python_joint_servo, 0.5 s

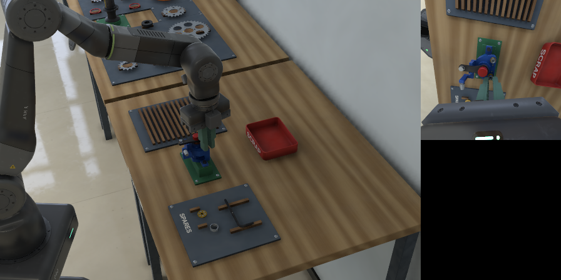R joints -28 31 81 0 68 80, 529 171 84, 1 0 -100, 79 62 0, 9. Torso joints 369. Base. Camera 662 -853 941, -9 77 -63, 100 8 -5
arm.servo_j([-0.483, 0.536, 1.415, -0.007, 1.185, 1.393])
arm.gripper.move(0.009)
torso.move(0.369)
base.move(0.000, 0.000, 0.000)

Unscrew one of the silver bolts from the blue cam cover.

arm.servo_j([-0.495, 0.546, 1.399, -0.009, 1.195, 0.285])
arm.gripper.move(0.001)
